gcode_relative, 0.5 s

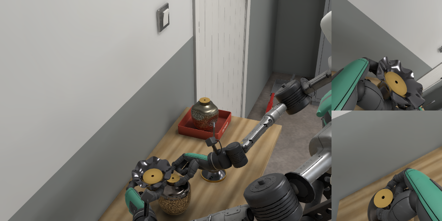R 533 167 132, 50 65 -57, 78 -62 -2, 23, tips 15 20 124, 16 73 126, 6 44 69, -9 40 61, -20 39 55. L 520 329 250, -9 -98 -17, -100 9 0, 39, tips 15 -19 124, 23 -71 126, 7 -74 125, -10 -43 56, -22 -42 51. Base. Camera 37 1178 1094, 38 -76 -53, -90 -42 -5

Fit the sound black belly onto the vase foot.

T1 G91 G1 X-2.7 Y-8.7 Z85.0 A0.0 B0.0 C0.0 S8.5
T1 M100 (middle) 0.0 0.1 -4.4
T1 M100 (ring) 0.2 0.7 -4.0
T1 M100 (little) -0.6 1.1 -2.2
T2 G91 G1 X0.0 Y0.0 Z0.0 A0.0 B0.0 C0.0 S23.9
